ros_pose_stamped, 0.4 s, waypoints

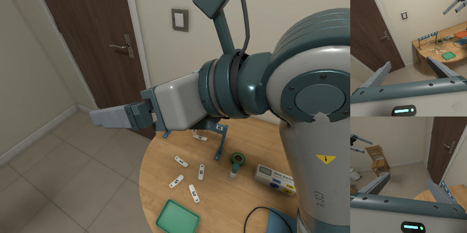R 394 -454 495, 74 47 -48, 40 -88 -25, 128. L 566 51 492, 37 -79 -48, -92 -38 -10, 128. Camera 146 -430 692, 65 -27 -71, -44 -90 -5
right_pose: {position: {x: 0.3938, y: -0.4543, z: 0.4948}, orientation: {x: -0.852, y: -0.122, z: -0.463, w: 0.211}}
right_gripper: {position: 0.1280}
left_pose: {position: {x: 0.5656, y: 0.0507, z: 0.4918}, orientation: {x: 0.699, y: -0.500, z: 0.446, w: 0.250}}
left_gripper: {position: 0.1280}

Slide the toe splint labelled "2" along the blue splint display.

right_pose: {position: {x: 0.3937, y: -0.4543, z: 0.5029}, orientation: {x: -0.852, y: -0.122, z: -0.464, w: 0.211}}
left_pose: {position: {x: 0.5652, y: 0.0508, z: 0.5000}, orientation: {x: 0.699, y: -0.500, z: 0.446, w: 0.250}}
